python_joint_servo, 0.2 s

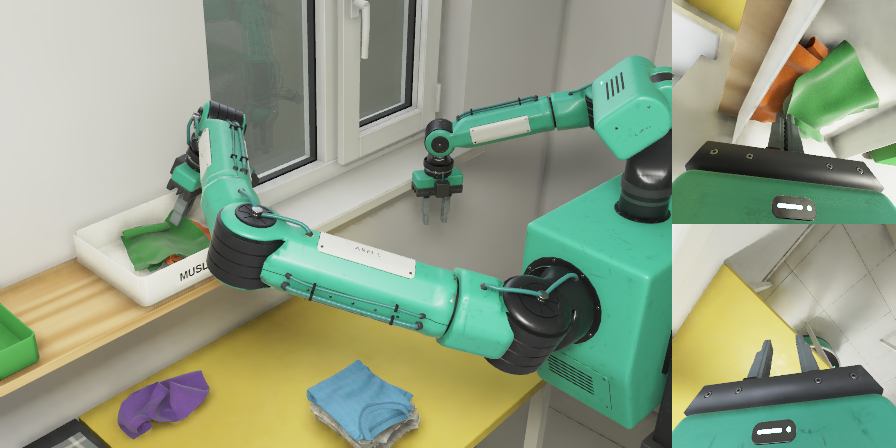R joints 100 37 -114 82 100 -73 -109, 682 -256 943, 0 0 -100, -50 -87 0, 34. L joints 113 44 -106 78 80 -87 -123, 746 396 1161, 32 30 -90, -44 89 14, 2. Torso joints 649. Base. Camera -458 1077 1907, 65 -58 -49, -67 -75 0
right.servo_j([1.737, 0.651, -1.985, 1.426, 1.751, -1.276, -1.899])
right.gripper.move(0.034)
left.servo_j([1.966, 0.764, -1.844, 1.358, 1.399, -1.519, -2.151])
left.gripper.move(0.002)
torso.move(0.649)
base.move(0.000, 0.000, 0.000)

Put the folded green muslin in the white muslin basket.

left.servo_j([1.961, 0.763, -1.844, 1.359, 1.396, -1.515, -2.149])
left.gripper.move(0.000)
